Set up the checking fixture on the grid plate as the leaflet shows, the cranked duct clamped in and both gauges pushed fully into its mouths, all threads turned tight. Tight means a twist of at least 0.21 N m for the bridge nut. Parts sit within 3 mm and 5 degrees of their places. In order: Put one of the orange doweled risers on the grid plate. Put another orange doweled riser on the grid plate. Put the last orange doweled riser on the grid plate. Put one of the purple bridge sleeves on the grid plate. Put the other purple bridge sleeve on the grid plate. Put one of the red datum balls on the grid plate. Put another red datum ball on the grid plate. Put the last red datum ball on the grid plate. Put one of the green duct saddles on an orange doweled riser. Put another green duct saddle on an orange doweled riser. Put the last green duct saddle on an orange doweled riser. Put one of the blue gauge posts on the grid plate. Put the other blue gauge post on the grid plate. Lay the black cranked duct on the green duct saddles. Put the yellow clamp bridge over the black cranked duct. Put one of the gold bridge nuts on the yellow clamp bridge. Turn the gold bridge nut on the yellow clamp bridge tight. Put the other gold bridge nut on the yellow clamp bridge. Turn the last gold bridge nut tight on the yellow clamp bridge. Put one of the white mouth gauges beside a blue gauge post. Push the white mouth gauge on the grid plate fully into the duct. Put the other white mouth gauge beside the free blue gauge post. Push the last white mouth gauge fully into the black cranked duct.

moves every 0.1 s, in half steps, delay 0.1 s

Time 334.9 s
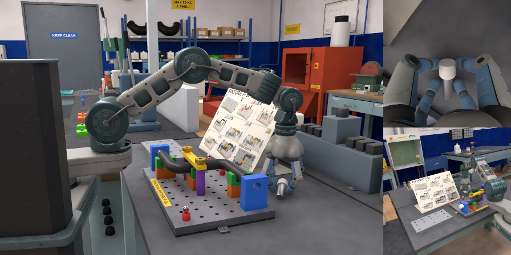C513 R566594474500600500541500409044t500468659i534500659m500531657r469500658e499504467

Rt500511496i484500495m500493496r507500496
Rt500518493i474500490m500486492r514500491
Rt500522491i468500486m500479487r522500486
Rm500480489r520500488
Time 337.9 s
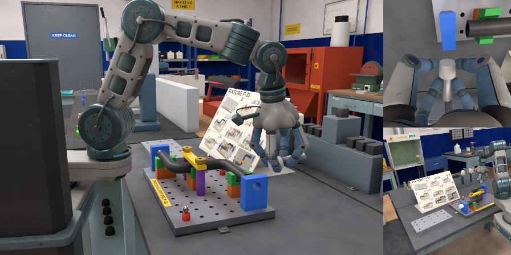C513 R554562439519598509543484589036t500470657i531500658m500525655r476500655e473479441

R483494456489434490500i469498484m501482491r516498492
R483492456489434488500i469498484m501482491r516498492
R484494454487434487500i469497484m501482491r516497492e477494463
R483496452486434487500i469497484m501482491r516497492
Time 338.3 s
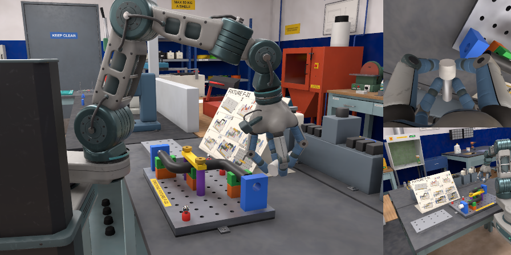C513 R551561430523597511495490599036t500470657i531500658m500525655r476500655e469477435

R481500449486436487500i469497484m501482491r516497492
R481508449486436487500i469497484m501482491r516497492
R483522452486434487500i469497484m501482491r516497492
R484536459484436486500i469497484m501483492r516497493
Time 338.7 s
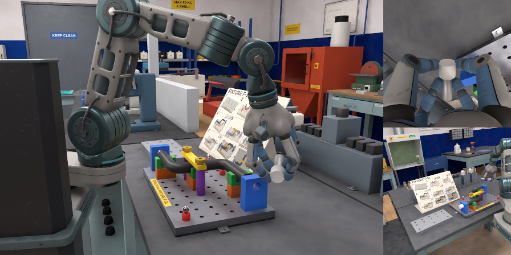C513 R548562420527596512450503586036t500470657i531500658m500525655r476500655e464476427

R489552475484438486500i468497484m501483492r516497493
R494562492486444487500i468497484m501483492r516497493
R497552503489460490500i468497484m501483492r516497493
R495532509494478494500i468497484m501483492r516497493
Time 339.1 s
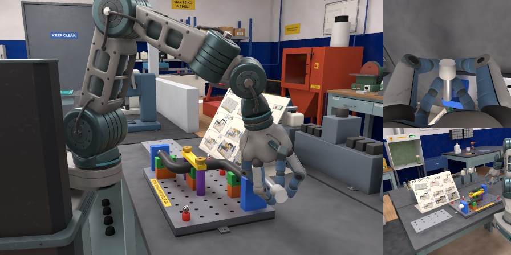C513 R545572414530594515418517555036t500470657i531500658m500525655r476500655e465477422

R497514509497490497500i468497484m501483492r516497493
R499504504i468497484m501483492r516497493
Rt500521491i468497484m501483492r516497493
Ri468497484m501483492r516497493
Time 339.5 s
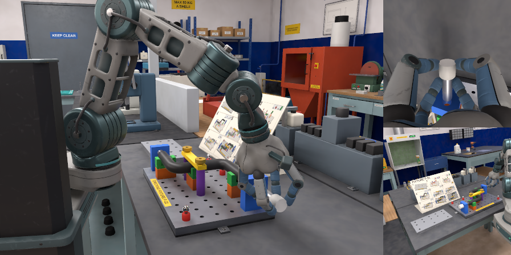C513 R545577415531594515413522545036t500470657i531500658m500525655r476500655e466478421

Ri468497484m501483492r516497493
R500498500i468497484m501483492r515497493
R500496500502498501500i468497484m501483492r515496493
R499496502i468497484m501483492r515496493
R498498506i468497484m501483492r515496493
R498498512i468497484m501483492r515496493
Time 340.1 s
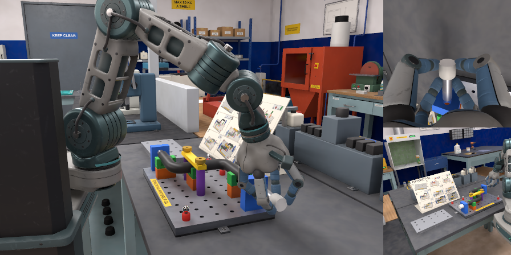C513 R545576415531594516413521545036t500470657i531500658m500525655r476500655e466478421

R497498514i468497484m501483492r515496493
R496498511i468496484m501483492r515496493
R494500511i468496483m501483492r515496493
R494500511i468496483m501483492r515496493
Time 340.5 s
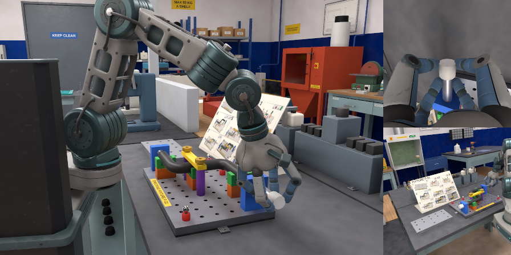C513 R544576418531594516413521545036t500470657i531500658m500525655r476500655e465477422

R496500511i468496483m501483492r515496493
R496498511i468496483m501483492r515496493
R496498511i468496483m501483492r515496493
R496498511i468496483m501484492r515496493
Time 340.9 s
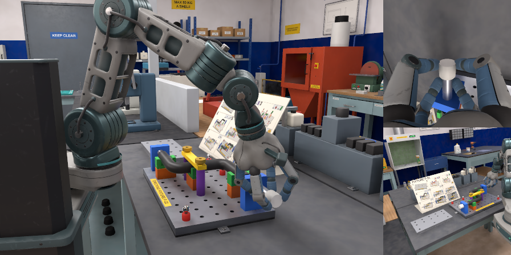C513 R543576420531594516413521545036t500470657i531500658m500525655r476500655e464477424

R496500511i468496483m501484492r515496493
R496500511i468496483m501484492r515496493
R496498511i468496483m501484492r515496493
R495498509i468496483m501484492r515496493
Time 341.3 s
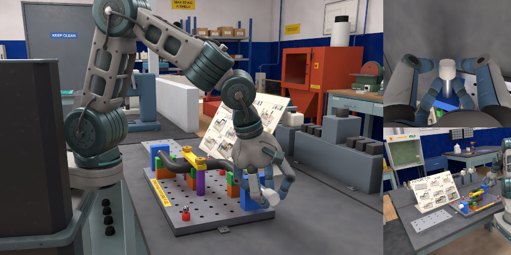C513 R543576422531594516413521545036t500470657i531500658m500525655r476500655e464477425

Ri468496483m501484492r515496493
Ri468496483m501484492r515496493
Ri468496483m501484492r515496493
Ri468496483m501484492r514496493
Ri467496483m501484493r514496494
R500500500t500516493i475497488m501488494r511497495
Rt500506498i491499497m500496498r504499498
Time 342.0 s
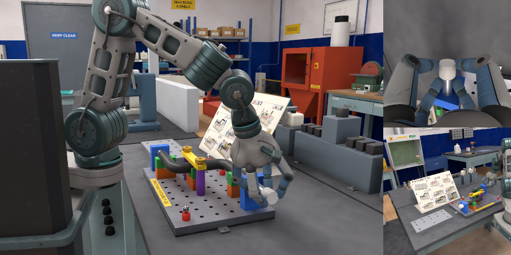C513 R542576423531594516413521545036t500470657i531500658m500525655r476500656e463476426

Rt500499500i501500500m500501500r499500500
Rt500497500i503500500m500503500r497500500
Rt500495500i505500500m500505500r495500500
Rt500495500m500508501r490500501
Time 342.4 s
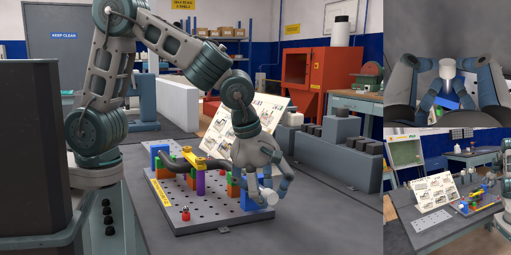C513 R542576423531594516413521545041t500467657i534500658m500528656r474500656e463476426

Rt500495500i503500499m500509501r490500501
Rt500498500i501500499m500506501r493500501
Rt500498500i502500499m500507501r494500501
R501500498m500504501
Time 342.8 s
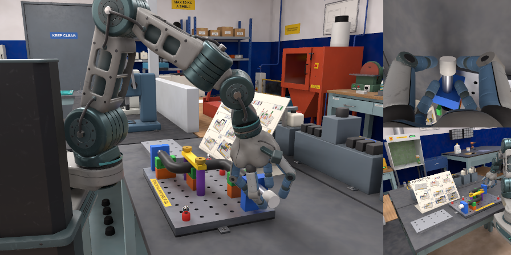C513 R542576423531594516413521545054t500462657i538500657m500536657r464500657e463476426

R501500496i501500500
R502500494
R502500494
R501500496
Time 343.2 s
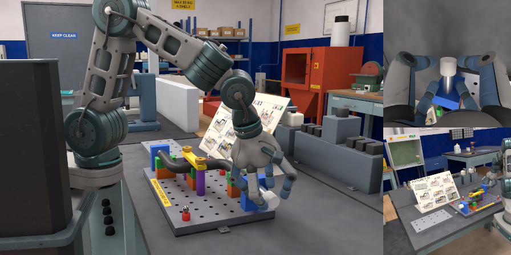C513 R543576422531594516413521545058t500461658i539500657m500539657r462500657e464476425

hold
hold
hold
hold
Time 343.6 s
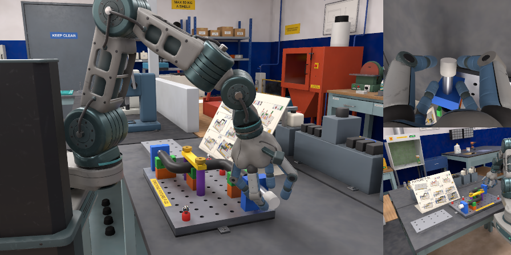C513 R543576422531594516413521545058t500461658i539500657m500539657r461500657e464477425

R503500492508498503500
R507500485515496505500
R509500480519494506500
R506500483519494506500
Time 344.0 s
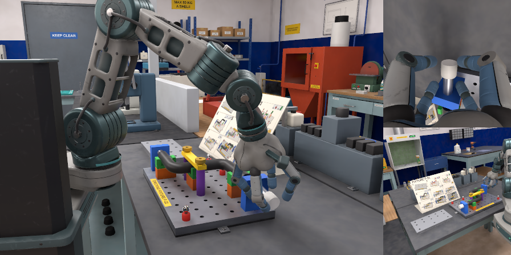C513 R544576420528593523412516544058t500461658i539500657m500539657r461500657e466478422

R504502487519494506500
R504502487521494505500
R506502487521494505500
R505504485519496506500
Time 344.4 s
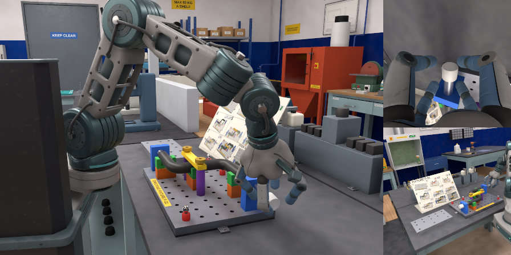C513 R544576418522590537409505542058t500461658i539500657m500539657r461500657e472482413

R508506484517496506500
R509510480516496503500
R508516477510498501500
R507522479
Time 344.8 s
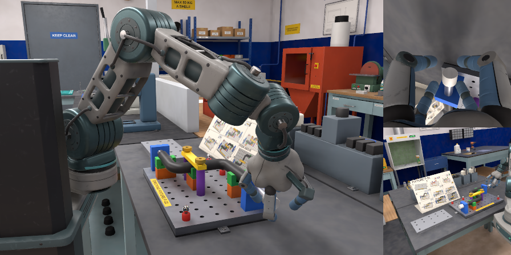C513 R546578414518586548408497539058t500461658i539500657m500539657r461500657e478489403

R504516489
hold
R500500500
hold
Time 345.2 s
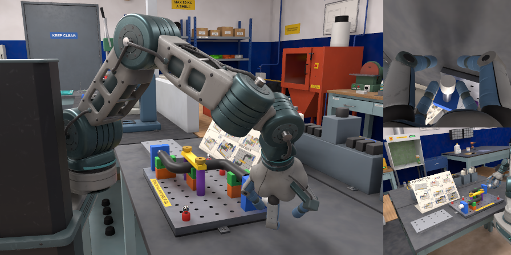C513 R547580412518586548408497539058t500461658i539500657m500539657r461500657e480492400

Rt500506500i495500500m500494500r506500500
Rt500512500i489500500m500488500r512500500
Rt500512500i489500500m500488500
Rt500500499i499500500m500499500r501500500
Rt500500498i497500498m500494497r506500497
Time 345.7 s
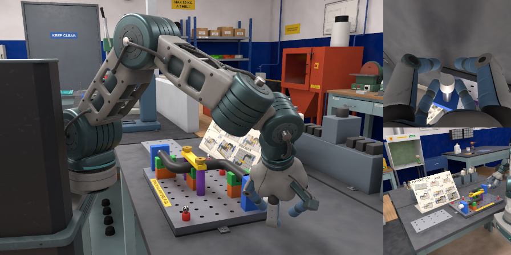C513 R547580412518586548408497539043t500471658i531500657m500533658r467500658e480492400

Rt500504496i491500495m500486493r514500493
Rt500511495i483500492m500480491r520500491
Rt500509496
Ri492500496
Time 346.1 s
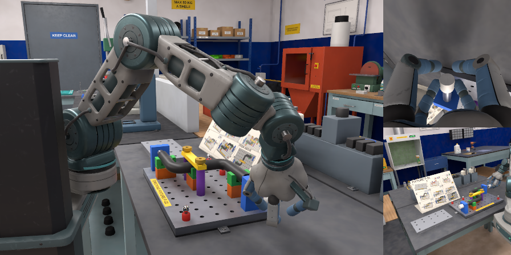C513 R547580412518586548408497539038t500475654i523500653m500532657r469500657e480492400

Rt500501500i498500499
hold
hold
hold
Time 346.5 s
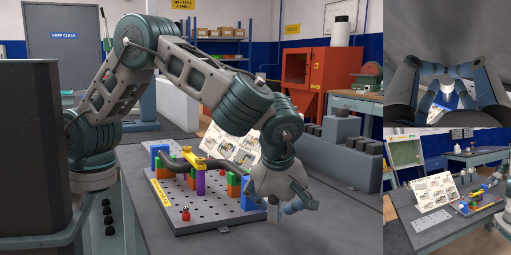C513 R547580412518586548408497539033t500480652i515500650m500532657r469500657e480492400

Ri501500501
hold
hold
hold
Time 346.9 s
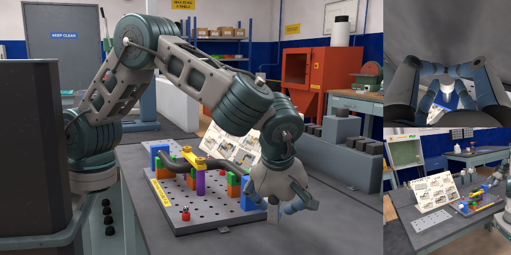C513 R547580412518586548408497539033t500479652i516500650m500532657r469500657e480492400

hold
hold
hold
hold
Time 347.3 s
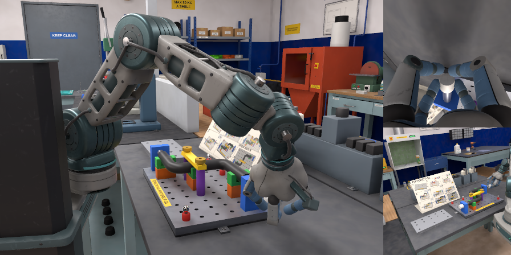C513 R547580412518586548408497539033t500479652i516500651m500532657r469500657e480492400

hold
hold
hold
hold
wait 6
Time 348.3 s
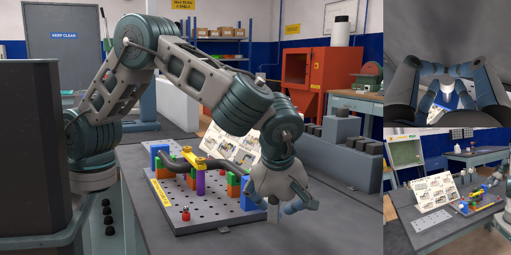C513 R547580412518586548408497539033t500479652i516500651m500532657r469500657e480492400

hold
hold
hold
hold
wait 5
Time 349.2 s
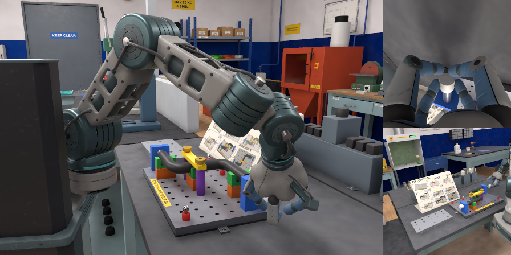C513 R547580412518586548408497539033t500479652i516500651m500532657r469500657e480492400

hold
hold
hold
hold
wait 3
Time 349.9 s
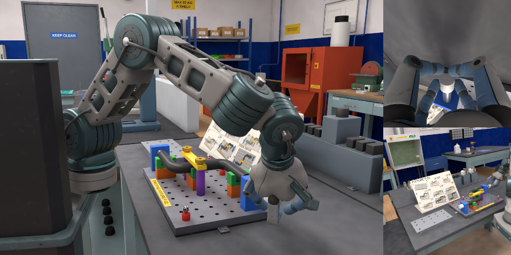C513 R547580412518586548408497539033t500479652i516500651m500532657r469500657e480492400

hold
hold
hold
hold
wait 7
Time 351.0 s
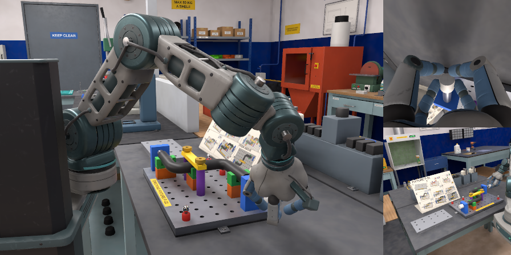C513 R547580412518586548408497539033t500479652i516500651m500532657r469500657e480492400

hold
R500496500498500499500
R498492499494500498500
R497490501492500497500
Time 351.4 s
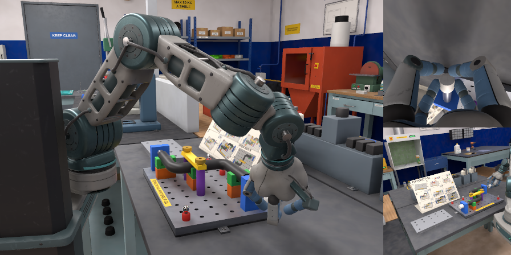C513 R547580412518586548408497539033t500479652i516500651m500532657r469500657e479492400

R497490501491502497500
R497490501491502497500
R497490501491502497500
R500490500491500497500
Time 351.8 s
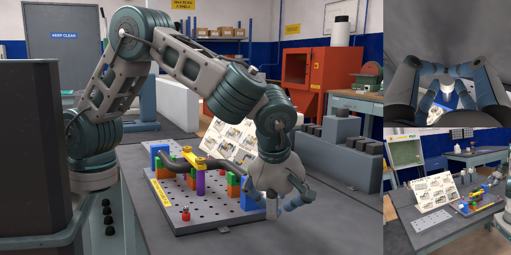C513 R546578412520588542408502540033t500479652i516500651m500532657r469500657e477488404

R500490500492500499500
R497492503494502500500
R497496508
R496498511
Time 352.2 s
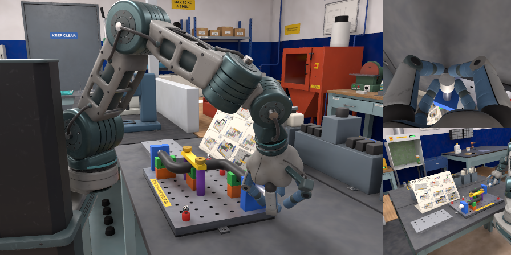C513 R546577412522590537409506541033t500479652i516500651m500531657r469500657e474485408

R497500509
R497498509
R497498509
R496500511
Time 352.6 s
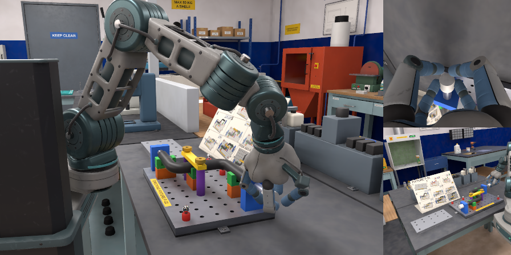C513 R546577414522590536409506541033t500479652i516500651m500531657r469500657e474484409

R496500511
R497500509
R497498509
R496498511
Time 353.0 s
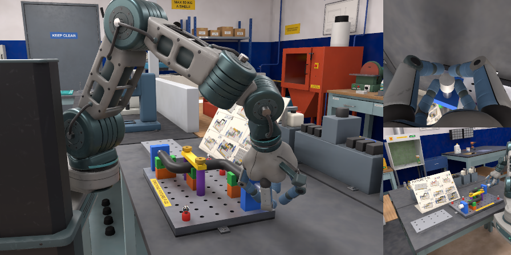C513 R545577416522590536409506541033t500479652i516500651m500531657r469500657e473483411

R496500511
R497500509
R497500509
R495498509
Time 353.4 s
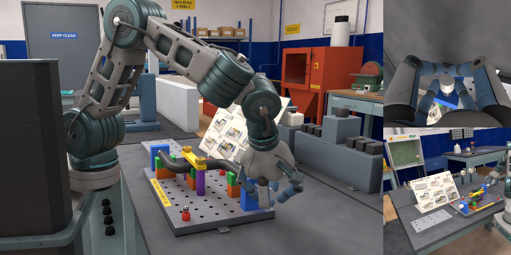C513 R544577418522590537409506541033t500479652i516500651m500531657r469500657e472483412

R495498509
R497500509
R497500509
R496500511
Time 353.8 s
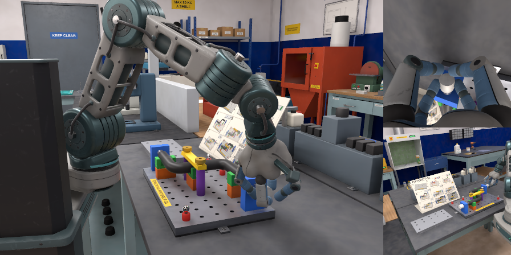C513 R543577420522590536409506541033t500479652i516500651m500531657r469500657e472482413

R497500509
R497500509
R497500509
R496500511
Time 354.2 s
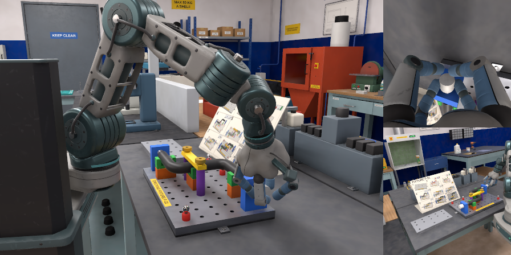C513 R543577422522590537409506541033t500479652i516500651m500531657r469500657e471481414

R497500509
R498498506
hold
R497500501
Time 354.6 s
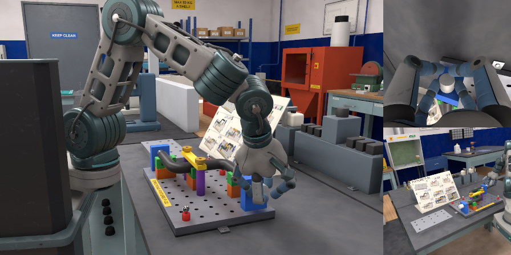C513 R542577424522590537409506541033t500479652i516500651m500531657r469500657e471481416

hold
R500500500
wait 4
Rt500499500m500483493r517500493
Rt500495502i506500503m500489496r510500496
Rt500488504i515500505m500499499r500500499
Rt500485505i520500507m500505501r495500501
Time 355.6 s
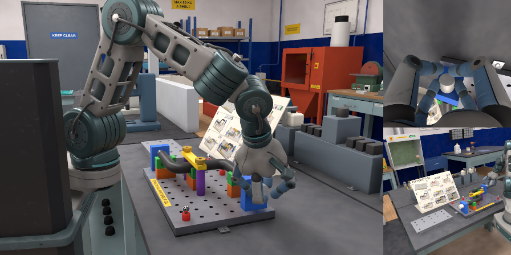C513 R542577424522590537409506541034t500478653i517500651m500532657r469500657e471481416

Ri516500505m500506501r494500501
Rr495500501
hold
Rt500499500m500501500r499500500
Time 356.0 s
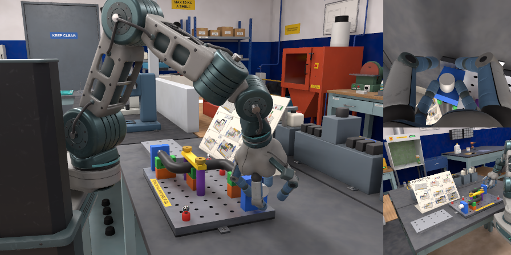C513 R542577424522590537409506541054t500464658i536500658m500537658r463500658e471481416

Ri501500500
R501500498m500499500r501500500
Rt500498500i502500500m500501500r499500500
hold
Rt500499500
hold
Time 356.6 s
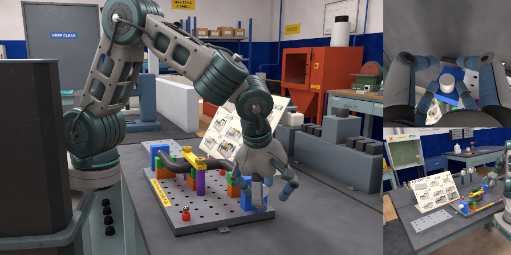C513 R542577424522590537409506541058t500461658i538500658m500538658r462500658e471481415

hold
R496478488
R491458476t500495500i506500500m500505500r495500500
R489450477497500501500t500494500m500506500r494500500
R484452490494500504500
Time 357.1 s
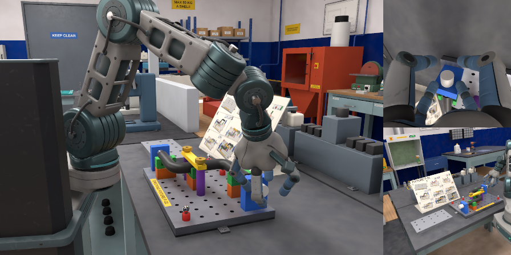C513 R541571421522591536409506541062t500459658i541500658m500540658r460500658e469480415

R466448506487498508500
R442440514478498514500
R421430520468500519500e423472560
R411426525463500523500
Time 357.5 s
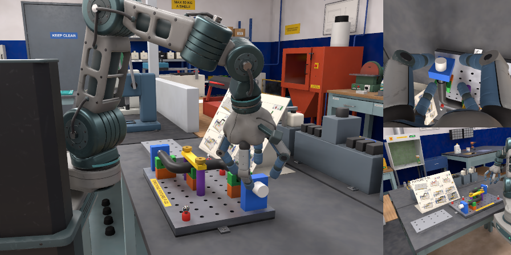C513 R532560421516595525408505540069t500456658i544500658m500544658r456500658e460476421

R415432522465500522500
R425446521473500518500
R444472515482500515500
R461492510490500509500
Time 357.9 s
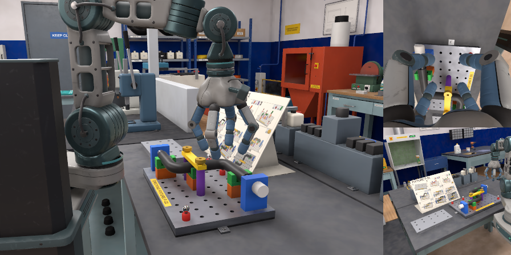C513 R515547425504600503408502540070t500456658i544500658m500544658r456500658e444473432

R479500506494498506500
hold
R499500502499500502500
hold
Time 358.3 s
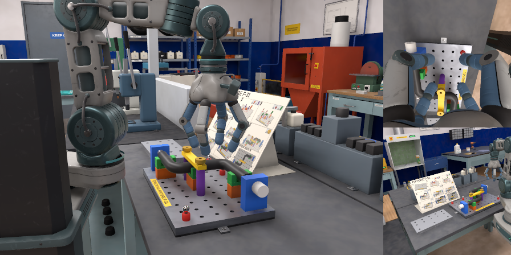C513 R511547426500600500408500539070t500456658i544500658m500544658r456500658e440473434

hold
R500500500
hold
hold
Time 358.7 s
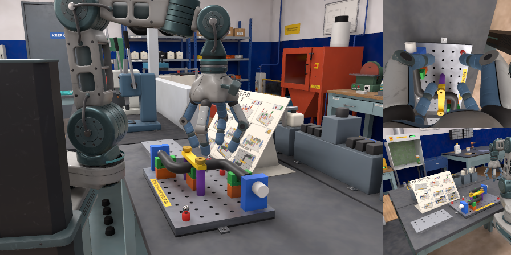C513 R511547426500600500408500539070t500456658i544500658m500544658r456500658e440473434

hold
hold
hold
hold
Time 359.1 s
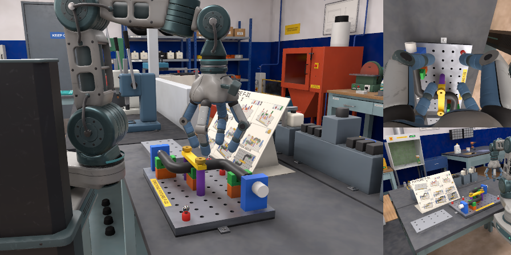C513 R511547426500600500408500539070t500456658i544500658m500544658r456500658e440473434

done
